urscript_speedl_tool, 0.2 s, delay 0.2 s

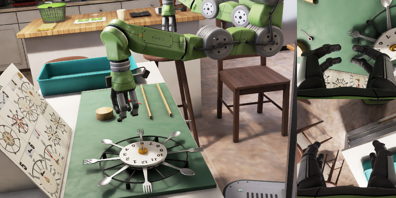R 83 377 1884, 0 100 0, -23 0 -97, 126, tips 18 -74 147, 18 74 147, -18 74 147, -18 -74 147. L -109 451 1013, 0 100 -1, 35 -1 -94, 24, tips 18 20 130, 18 -20 130, -18 -20 131, -18 20 131. Base. Camera 1362, -3 37 93, 100 8 0

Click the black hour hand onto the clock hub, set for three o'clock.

speedl(in_tool([0.000, 0.000, 0.000, 0.00, 0.00, 0.00]), a=5) # right
rq_move(0) # right
set_thumb([0.000, 0.000, 0.000]) # right
set_index([0.000, 0.000, 0.000]) # right
set_middle([0.000, 0.000, 0.000]) # right
set_ring([0.000, 0.000, 0.000]) # right
speedl(in_tool([0.091, -0.157, 0.030, 0.00, -0.01, -1.86]), a=5) # left
rq_move(206) # left
set_thumb([0.000, 0.000, 0.000]) # left
set_index([0.000, 0.000, 0.000]) # left
set_middle([0.000, 0.000, 0.000]) # left
set_ring([0.000, 0.000, 0.000]) # left
set_base([0.000, 0.000, 0.00])
